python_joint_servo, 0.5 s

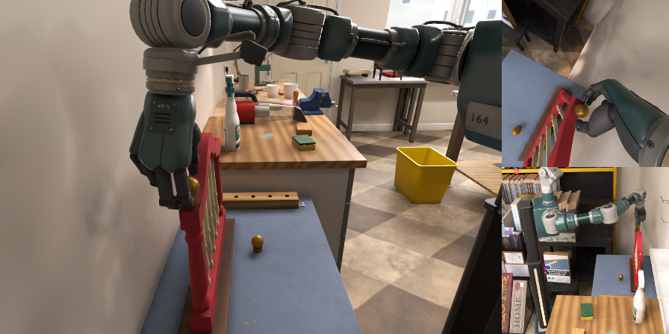R joints 99 12 -95 56 99 -83 -25, 645 -17 1093, -12 -47 -88, 37 80 -48, 39, tips 15 20 124, 24 74 125, 6 74 125, -10 40 66, -22 39 60. Torso joints 745. Base. Camera 653 389 1295, -23 -88 -41, -97 25 -1
arm.servo_j([1.735, 0.215, -1.657, 0.970, 1.721, -1.451, -0.434])
arm.gripper.move(0.039)
arm.move_thumb(0.015, 0.020, 0.124)
arm.move_index(0.024, 0.074, 0.125)
arm.move_middle(0.006, 0.074, 0.125)
arm.move_ring(-0.010, 0.040, 0.066)
arm.move_little(-0.022, 0.039, 0.060)
torso.move(0.745)
base.move(0.000, 0.000, 0.000)

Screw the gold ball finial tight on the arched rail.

arm.servo_j([1.702, 0.219, -1.583, 0.980, 1.810, -1.598, -1.588])
arm.move_thumb(0.015, 0.021, 0.124)
arm.move_little(-0.021, 0.039, 0.060)
